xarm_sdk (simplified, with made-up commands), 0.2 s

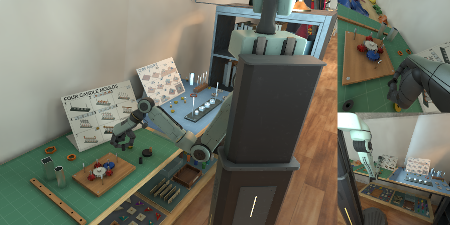R 245 527 51, 1 0 -100, -9 100 0, 3, tips 23 39 128, 24 70 130, 8 52 77, -13 50 70. Base. Camera -801 357 821, 88 -5 -47, -4 -100 3
arm.set_servo_cartesian([245.4, 526.9, 51.4, 180.0, 0.5, -175.0])
arm.set_gripper_position(22)
arm.move_thumb(22.5, 39.2, 127.9)
arm.move_index(24.2, 70.2, 130.3)
arm.move_middle(8.2, 52.5, 77.5)
arm.move_ring(-13.3, 50.0, 69.7)
base.move(0.0, 0.0, 0.0)

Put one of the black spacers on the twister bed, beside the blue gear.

arm.set_servo_cartesian([208.6, 537.4, 80.2, 180.1, 0.0, -178.5])
arm.set_gripper_position(0)
arm.move_thumb(23.4, 45.9, 125.5)
arm.move_index(25.5, 63.2, 127.1)
arm.move_middle(8.2, 53.2, 76.2)
arm.move_ring(-13.3, 50.6, 68.1)
base.move(-0.1, 0.0, 0.0)
